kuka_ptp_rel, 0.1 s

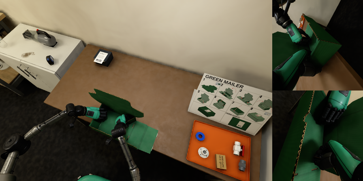R joints 57 26 -39 94 34 -79 -24, 624 -129 18, 24 -37 -90, 60 79 -17, 0, tips 13 36 124, 20 50 123, 4 49 125, -12 49 121, -28 51 109. L joints 79 36 -68 82 85 -54 -68, 644 76 25, 48 1 -88, 8 100 6, 29, tips 15 -41 125, 20 -86 125, 4 -84 125, -13 -84 122, -28 -70 109. Torso joints 163. Base. Camera 385 -350 1027, 44 20 -87, 30 -95 -7

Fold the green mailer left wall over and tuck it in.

R: PTP_REL {A1 -0.04, A2 0.05, A3 0.04, A4 0.05, A5 0.04, A6 0.02, A7 -0.01}
L: PTP_REL {A1 0.06, A2 -0.02, A3 0.00, A4 -0.03, A5 0.00, A6 -0.05, A7 0.01}
L: GRIP(0.0)
L: SET_thumb({thumb_x 2.0, thumb_y -13.3, thumb_z -8.5})
L: SET_index({index_x 0.0, index_y 8.7, index_z -1.5})
L: SET_middle({middle_x 0.0, middle_y 4.6, middle_z -1.0})
L: SET_ring({ring_x 0.5, ring_y 2.1, ring_z -0.5})
